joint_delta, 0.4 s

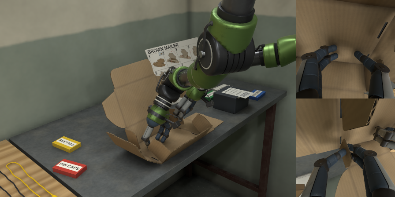R joints -14 -8 85 -29 -62 -55, 476 -138 54, 43 33 -84, -6 94 34, 0, tips 0 -7 144, 12 9 147, -12 8 147. L joints -36 14 54 -38 -81 -45, 481 22 20, 22 -7 -97, 11 99 -5, 40, tips 0 30 144, 12 -29 145, -12 -26 146. Torso joints 797. Base. Camera -101 785 575, 57 -73 -38, -80 -60 -5

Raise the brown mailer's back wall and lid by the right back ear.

R502505471519500486501t500506498i500489494m500491496 L505506472505528509485t500497501i500504500m500500500 T499 B500500500
